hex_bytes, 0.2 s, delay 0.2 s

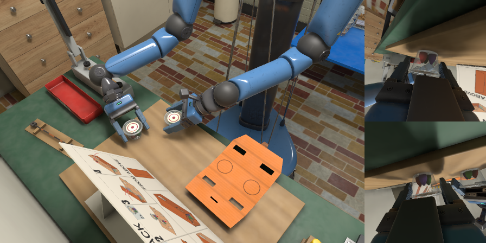R -205 712 531, 48 58 -66, 81 0 59, 73. L -91 710 577, -82 57 6, -7 0 -100, 75. Camera 1573, -5 78 62, 100 7 0

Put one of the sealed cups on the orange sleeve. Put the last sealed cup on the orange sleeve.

8077FA7FF80080080049C7F97FF7FA800800800443
